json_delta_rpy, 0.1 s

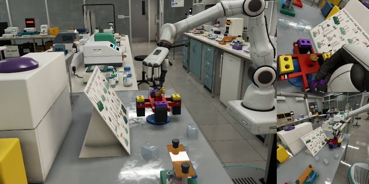R 609 -12 1004, 1 3 -100, 73 68 2, 5, tips 22 52 176, 33 77 177, 9 80 177, -15 60 80, -31 59 72. Base. Camera 839 1198 1374, -10 -94 -31, -99 11 -2

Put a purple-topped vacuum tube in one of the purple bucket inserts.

{"arm": {"position": {"x": 0.0, "y": 0.0, "z": 0.6}, "grip": 0.03, "thumb": {"thumb_x": 0.0, "thumb_y": -3.1, "thumb_z": 0.6}, "index": {"index_x": 0.1, "index_y": 2.0, "index_z": 0.5}, "middle": {"middle_x": 0.0, "middle_y": 2.0, "middle_z": 0.5}}}
